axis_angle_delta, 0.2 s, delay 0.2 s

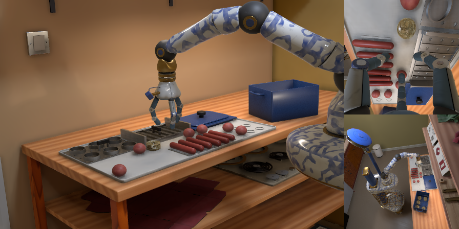R 602 251 92, 4 -3 -100, 90 -42 5, 61, tips 0 -38 147, 33 19 147, -33 19 147. Base. Camera -556 1259 505, 73 -64 -25, -67 -74 -4

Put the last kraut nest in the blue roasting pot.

position: 0.8 6.8 -1.2; rotation: -0.01 -0.19 0.98 6.5; gripper: 6.1; thumb: 0.0 0.0 0.0; index: 0.0 0.0 0.0; middle: 0.0 0.0 0.0
base: 0.0 0.0 0.0
